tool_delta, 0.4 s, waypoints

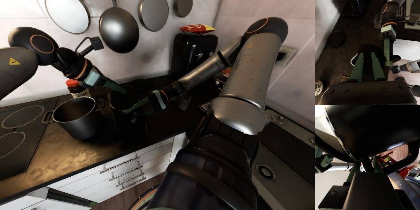R -100 304 277, -83 19 -52, 40 85 -33, 35. L -138 227 343, 45 75 48, 65 10 -75, 22. Camera 480, 0 67 74, 100 0 0

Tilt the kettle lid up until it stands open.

R513514500495503513465 L508513496503501532478
